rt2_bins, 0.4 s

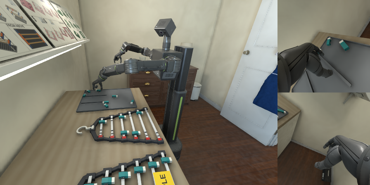R 441 -403 223, 0 0 -100, 96 -26 0, 36, tips 13 6 105, 12 72 106, 5 36 62, -8 34 56, -18 33 50. L 641 -27 62, 2 0 -100, -94 35 -2, 37, tips 13 -5 104, 12 -73 105, 5 -37 62, -8 -34 55, -18 -33 50. Base. Camera 500 1042 523, -19 -89 -42, -98 20 4

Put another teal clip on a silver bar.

0 128 128 128 128 128 128 141 128 128 128 128 128 128 128 128 128 128 128 128 128 128 128 131 77 120 129 132 116 137 128 128 128 128 128 128 128 128 128 128 128 128 128 128 128 128 128 128
